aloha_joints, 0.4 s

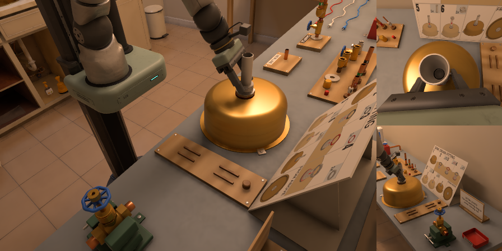R joints 0 24 31 134 71 -22 121, 472 191 151, 52 9 -85, 16 -99 -1, 59. Torso joints 540. Camera 790 -402 584, -52 53 -67, 77 63 -10
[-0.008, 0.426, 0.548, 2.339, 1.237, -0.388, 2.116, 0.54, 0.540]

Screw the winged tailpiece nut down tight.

[-0.089, 0.443, 0.526, 2.307, 1.428, -0.494, 2.145, 0.45, 0.541]
